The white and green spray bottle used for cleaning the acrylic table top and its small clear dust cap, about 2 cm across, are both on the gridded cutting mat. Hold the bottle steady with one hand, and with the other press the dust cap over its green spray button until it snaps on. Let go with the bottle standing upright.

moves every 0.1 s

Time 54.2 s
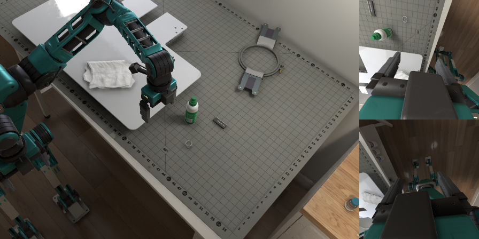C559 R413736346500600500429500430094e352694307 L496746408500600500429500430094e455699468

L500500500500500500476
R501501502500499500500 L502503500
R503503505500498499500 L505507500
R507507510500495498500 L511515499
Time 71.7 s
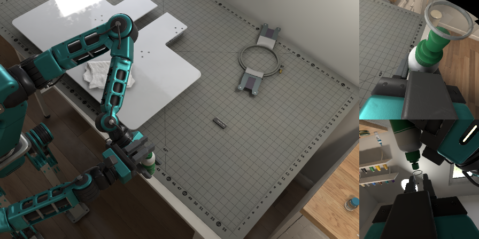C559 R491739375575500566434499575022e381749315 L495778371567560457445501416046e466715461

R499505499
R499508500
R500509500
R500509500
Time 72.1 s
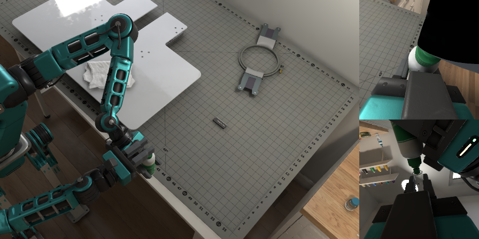C559 R491742375575500566434500575022e381751315 L495778371567560457445501416046e466715461

R500510501
R500511500499500500500 L500499500
R500510500499500501500 L500497500499500500500
R500509500499500502500 L500495500499500499500
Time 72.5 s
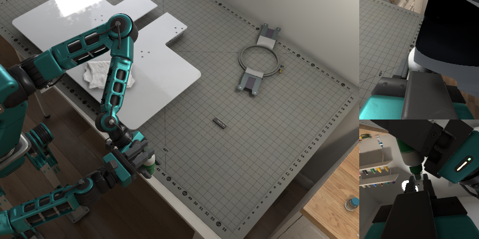C559 R491746376575501566434500575022e381754316 L495778371567560457445500416046e466715461

R501511499501500502500 L500492500
R501514498502500503500 L500490499
R501517499501500506500 L501488498498500498500
R501519500498500508500 L501486498
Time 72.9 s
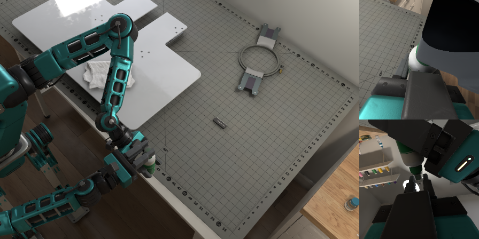C559 R492746375575500566434495575023e381755316 L495778371567560457446500416046e466715462

R501520501493500508500
R500520501489500507500
R499519501489499502500
R498519502492499497500
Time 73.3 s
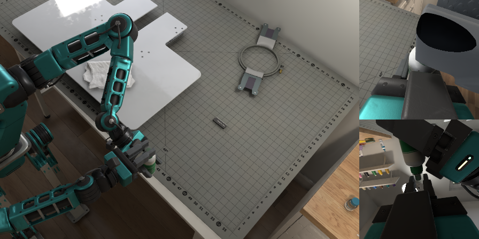C559 R492747376575506566434503575023e381749315 L495777371568559456446500416047e466715462

R497518501498499496500
R498517500502499496500
R499516499505499500500
R500516499506500505500
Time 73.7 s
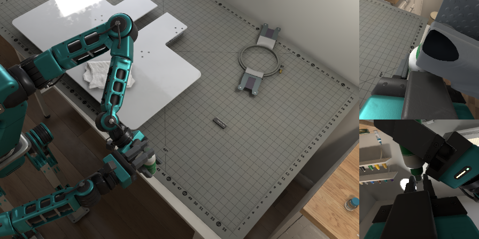C559 R491747376575497566434502575023e380757317 L495777371568559456446500416046e466715462

R501516500500500508500
R501517501494500508500
R501517500494500506500
R500516500
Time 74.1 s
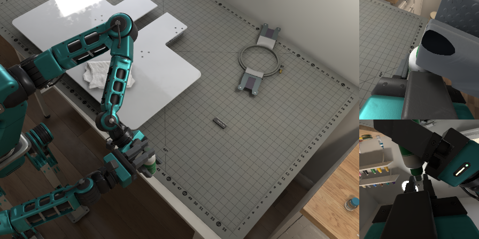C559 R492747376575501566434500575023e381754316 L495777371568559456446500416046e466715462

R500513499498500503500 L498494499
R500510500 L498497499500500500500
R500509500498500502500 L498498500
hold
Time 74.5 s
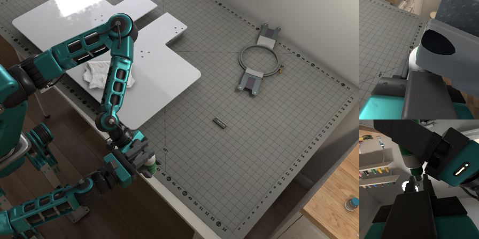C559 R491747376575502566434500575022e381753316 L495777371568559456446499416046e466715462

hold
hold
R500508500499499502517 L499497500
hold
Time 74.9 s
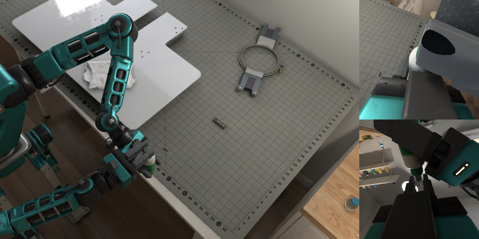C559 R491747376575502566434500575022e381754316 L495777371567559456446499416046e466715462

hold
hold
hold
hold
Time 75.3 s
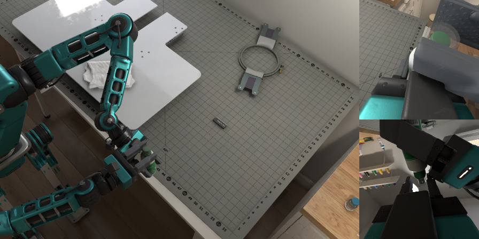C559 R492748375575503566434499575039e381753316 L495776371569557455445500416046e466715462

R498501503499500500500 L500505501
R497496502 L500511502502499503500
R494487499500499499500 L506515511503495504500
R492476493501500498500 L515516524502490503500
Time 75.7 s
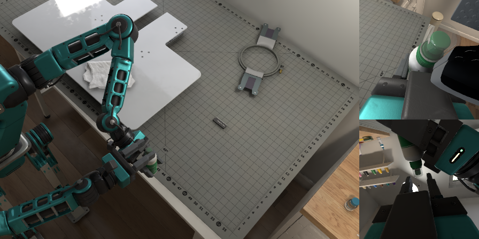C559 R490745374575503566434499575039e380752314 L497780373569560460449500414046e466716462

R485472487 L521515534501486501500
R476476479 L524514540500483500500
R473482474 L525513541500482500500
R474486476e476489474 L526512542500482500500
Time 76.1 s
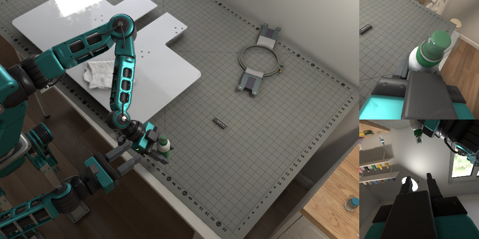C559 R480735365575502566434500575039e372745303 L509786390577560478473500404046e465722469

R480490482e481491481 L526511543500482500500e495516516
R487493488e487494488 L525510544501482500500
R493497494 L523509542501483500500
L521507537500485500500
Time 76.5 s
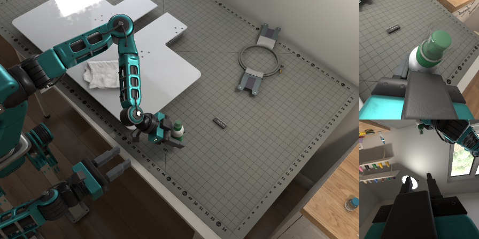C559 R474732361575502566434500575039e365742297 L520790409580560499499500400046e463728475

L515510528500489500500
L509514517500493500500
L504517507
R500499500 L500515502
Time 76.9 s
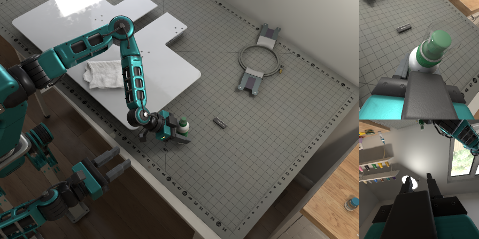C559 R474732361575502566434500575039e365742297 L524795415580560506508500400046e463730476

L499511500500500500526
hold
hold
hold
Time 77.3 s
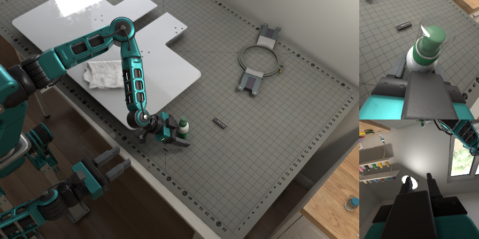C559 R474732361575502566434500575039e365742297 L524798415580560506508500400067e464730474

hold
hold
hold
hold
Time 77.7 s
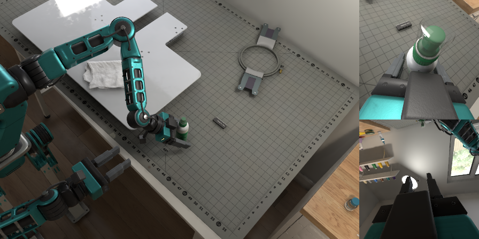C559 R474732361575502566434500575039e365742297 L524798415580560506508500400072e464730474

L500494500500500502490
L500486500500500504500
L499475500500501506500
L498465500499501509500
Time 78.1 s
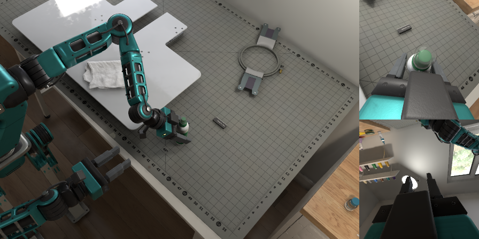C559 R474732361575502566434500575039e365742297 L524790415575566506507501400062e462730478

L497460500499501513500
L497459500499501516500
L497465500499501517500
L497471500499502517460
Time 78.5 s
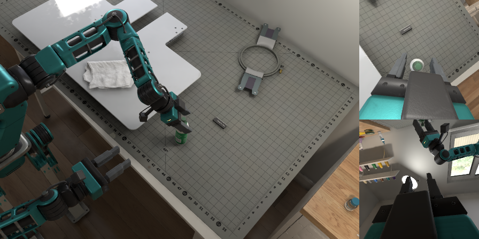C559 R474732361575502566434500575039e365742297 L522773415557582503505501400062e460728481

L496476500500502517460
L496477500500501518460
L496478500499501518460
L495480500499501517460
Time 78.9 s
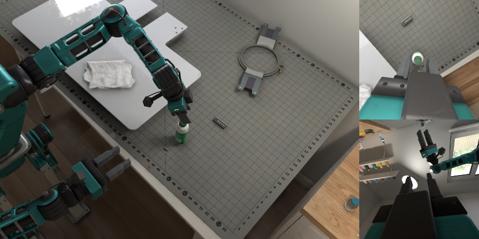C559 R474732361575502566434500575039e365742297 L520763415533594502502501400037e460718476

L495491500499502517460
L495501500499502517467
L496507500499501516500
L497507499499501514500
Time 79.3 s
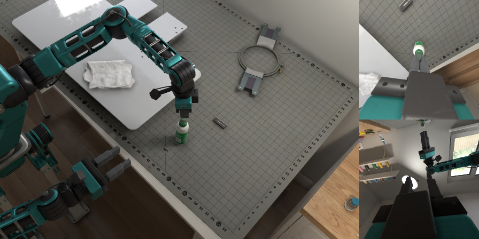C559 R474732361575502566434500575039e365742297 L518763415509600500499501400001e462714469

L498505499499501510500
L498503500499500506500
L499502501500500503500
L500502500
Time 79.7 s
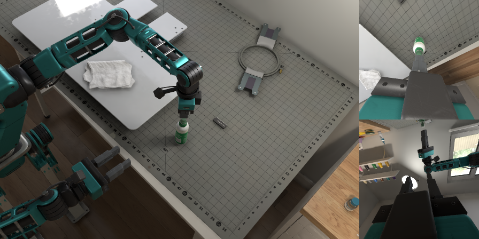C559 R474732361575502566434500575039e365742297 L518764415500600500499500400000e464713466

L500505500
L500510501
L500513501
L500514500
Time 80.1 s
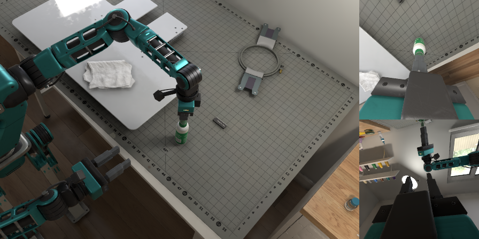C559 R474732361575502566434500575039e365742297 L518767415501600500498500400000e464714466

L500516500
L501520501
L501521502503500500500
L500521502504500500500
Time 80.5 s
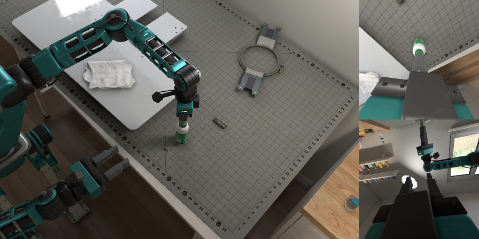C559 R473732361575502566434500575039e365742297 L517768415504600501498502400000e464714466

L501520502503499503500
L502520503501499507500
L502520503497500507500
L501520504494500504500
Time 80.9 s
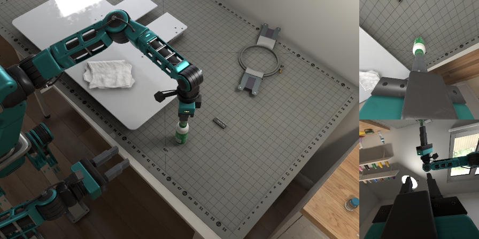C559 R474732361575502566434500575039e365742297 L518768415499600499498499400000e465714464

L500520504496500499500
L499520502499500496500
L500520502502500499500
L501519502504499504500
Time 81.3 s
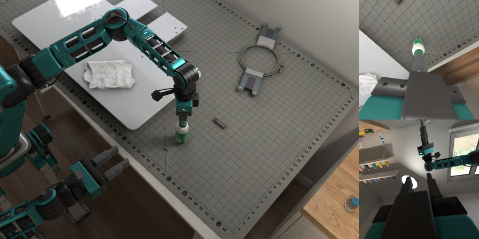C559 R473732361575502566434500575039e365742297 L517768415504600497498497400000e464716468

L502514502
L501506502502500503540
L501491502e500499499
L500474500
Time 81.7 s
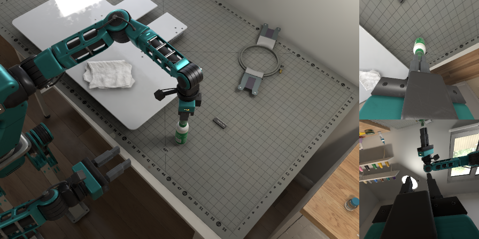C559 R475732361575502566434500575039e365742297 L518765416499600501499501400012e464714465

L499461499
L499460500
L500472500
L501484500
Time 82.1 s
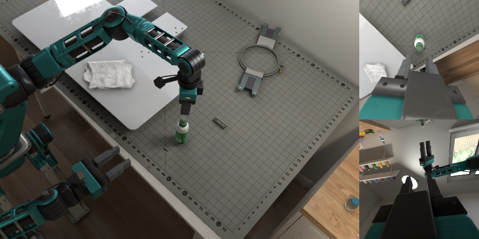C559 R474732361575502566434500575039e365742297 L518751415500600500499500400040e463709463

L500492500
hold
hold
hold
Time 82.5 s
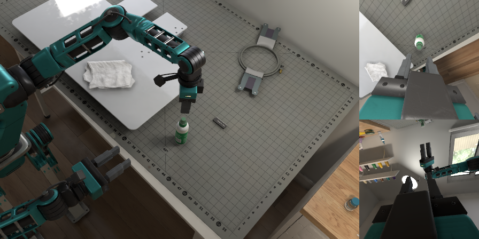C559 R474732361575502566434500575039e365742297 L518749415500600500498500400040e463708462

hold
hold
hold
hold
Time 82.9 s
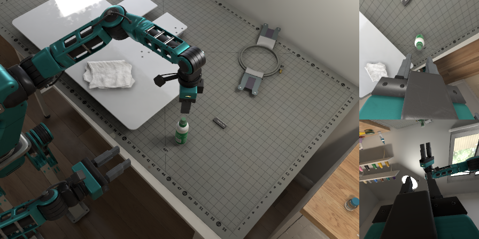C559 R474732361575502566434500575039e365742297 L518749415500600500498500400040e463708462

hold
hold
hold
hold
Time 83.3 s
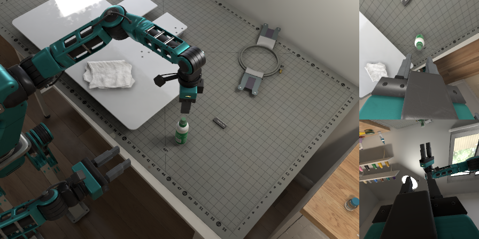C559 R474732361575502566434500575039e365742297 L518749415500600500498500400040e463708462

done
